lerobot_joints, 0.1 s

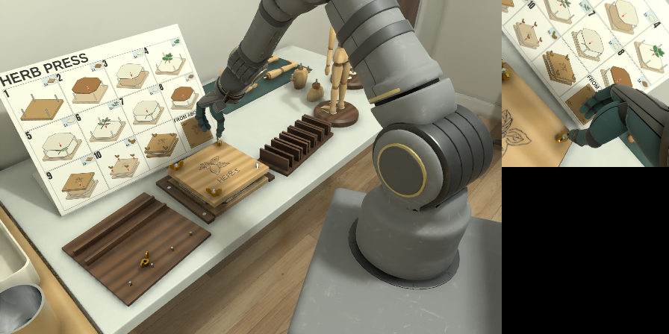R joints 34 39 -4 101 73 14 -85, 496 -277 76, 0 1 -100, 94 -33 0, 29, tips 12 19 105, 17 61 105, 3 61 105. Torso joints 578. Base. Camera 112 434 586, 30 -73 -61, -93 -36 -2
{"j1.pos": 34.4, "j2.pos": 39.5, "j3.pos": -3.8, "j4.pos": 100.5, "j5.pos": 72.6, "j6.pos": 13.5, "j7.pos": -84.9, "grip.pos": 37, "thumb_x.pos": 12.1, "thumb_y.pos": 18.7, "thumb_z.pos": 104.5, "index_x.pos": 17.4, "index_y.pos": 60.8, "index_z.pos": 105.0, "middle_x.pos": 2.9, "middle_y.pos": 60.8, "middle_z.pos": 105.1, "t1.pos": 577.8, "forward.pos": 0.0, "left.pos": 0.0, "turn_left.pos": 0.0}

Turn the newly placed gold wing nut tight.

{"j1.pos": 37.9, "j2.pos": 40.0, "j3.pos": -2.3, "j4.pos": 98.9, "j5.pos": 68.9, "j6.pos": 20.8, "j7.pos": -92.7, "grip.pos": 37, "thumb_x.pos": 12.3, "thumb_y.pos": 18.2, "thumb_z.pos": 104.6, "index_x.pos": 17.4, "index_y.pos": 60.8, "index_z.pos": 105.0, "middle_x.pos": 2.9, "middle_y.pos": 60.8, "middle_z.pos": 105.0, "t1.pos": 577.8, "forward.pos": -0.2, "left.pos": 0.2, "turn_left.pos": 0.0}
